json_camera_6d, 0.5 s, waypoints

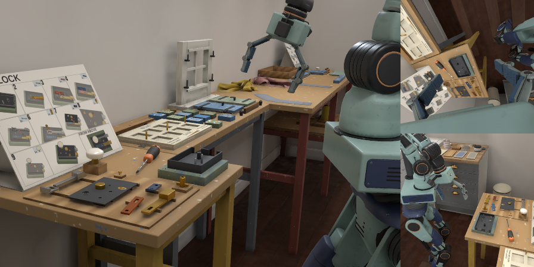R 183 -142 1302, -35 90 25, 80 43 -41, 138. Base. Camera 429, 4 -97 -25
{"arm": {"position": [0.183, -0.142, 1.302], "rotation": [0.480, -0.056, 0.876, 0.804, 0.428, -0.413], "gripper": 0.138}, "base": [0.000, 0.000, 0.000]}

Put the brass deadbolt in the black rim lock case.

{"arm": {"position": [0.093, -0.145, 1.302], "rotation": [0.063, -0.661, 0.748, 0.978, 0.190, 0.086], "gripper": 0.138}, "base": [0.000, 0.000, 0.000]}
